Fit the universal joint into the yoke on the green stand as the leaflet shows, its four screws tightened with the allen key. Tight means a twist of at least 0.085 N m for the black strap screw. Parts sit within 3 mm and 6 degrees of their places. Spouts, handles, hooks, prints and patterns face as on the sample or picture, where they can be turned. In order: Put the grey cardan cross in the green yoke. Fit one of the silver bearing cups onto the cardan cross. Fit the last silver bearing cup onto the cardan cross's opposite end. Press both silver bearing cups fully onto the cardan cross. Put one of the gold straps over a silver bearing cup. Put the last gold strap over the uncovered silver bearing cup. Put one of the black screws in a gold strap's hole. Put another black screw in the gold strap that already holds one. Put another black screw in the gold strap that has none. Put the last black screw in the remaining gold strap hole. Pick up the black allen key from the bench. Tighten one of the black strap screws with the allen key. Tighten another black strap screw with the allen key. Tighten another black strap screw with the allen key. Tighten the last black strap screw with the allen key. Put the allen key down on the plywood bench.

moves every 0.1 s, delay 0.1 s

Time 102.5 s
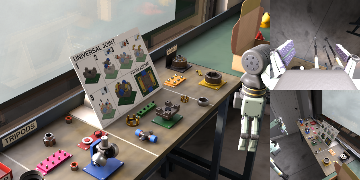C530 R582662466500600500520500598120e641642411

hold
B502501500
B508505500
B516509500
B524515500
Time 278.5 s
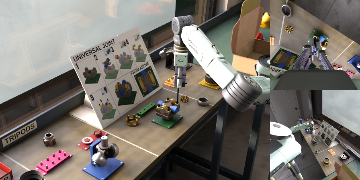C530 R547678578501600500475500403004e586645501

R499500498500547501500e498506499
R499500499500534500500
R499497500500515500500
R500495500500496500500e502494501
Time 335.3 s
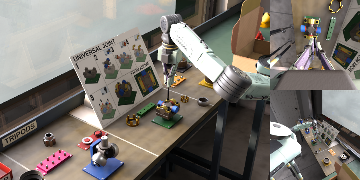C530 R536679584500600500418500558004e579642508

R499500501500556500500e494507502
R499500502500556501500e500498501
R500500502500556501500e499500501
R500500502499556501500e499500501
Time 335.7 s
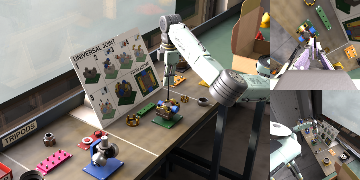C530 R536679584500600500483500599004e577645508

R500500502499555500500e498500502
R500500502499557500500e501496501
R501500501500556500500e498502501
R501500501500555500500e500500500
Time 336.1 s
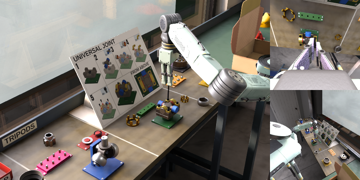C530 R536679585500600500557500582004e576645509

R502500501500557500500e500500500
R502500501499556500500e502497499
R502500500500557500500e499502500
R502500499500557500500e500502499
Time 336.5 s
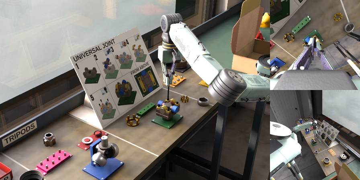C530 R537679586500600500598500518004e576645509

R502500499500557500500e502499499
R502500499499555500500e501499499
R501500499499555500500e502496500
R501500498499556500500e500502499
